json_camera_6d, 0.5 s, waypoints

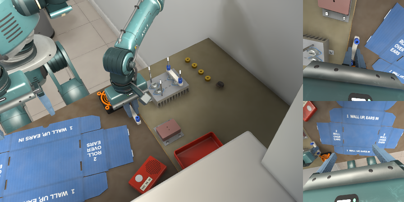R -291 47 601, 10 61 79, -87 44 -23, 110. L -58 32 800, 11 62 78, -87 44 -23, 12. Base. Camera 1459, -10 -61 -79
{"right": {"position": [-0.291, 0.047, 0.601], "rotation": [0.489, 0.658, -0.573, -0.866, 0.445, -0.229], "gripper": 0.110}, "left": {"position": [-0.058, 0.032, 0.800], "rotation": [0.490, 0.651, -0.580, -0.865, 0.444, -0.232], "gripper": 0.012}, "base": [0.000, 0.000, 0.000]}

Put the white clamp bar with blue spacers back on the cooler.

{"right": {"position": [-0.291, 0.047, 0.600], "rotation": [0.490, 0.657, -0.573, -0.866, 0.445, -0.229], "gripper": 0.110}, "left": {"position": [-0.061, -0.033, 0.732], "rotation": [0.491, 0.651, -0.579, -0.865, 0.445, -0.232], "gripper": 0.009}, "base": [0.000, 0.000, 0.000]}
